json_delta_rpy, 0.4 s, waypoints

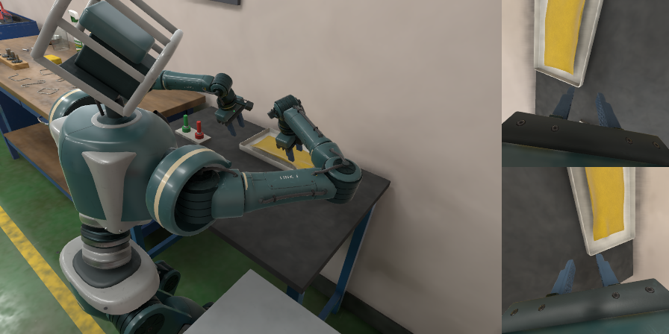R 543 -151 138, 41 0 -91, 91 2 41, 40. L 538 109 135, 40 0 -92, -92 -1 -40, 40. Base. Camera -273 -616 710, 64 51 -57, 65 -76 4

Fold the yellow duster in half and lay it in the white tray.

{"done": true}
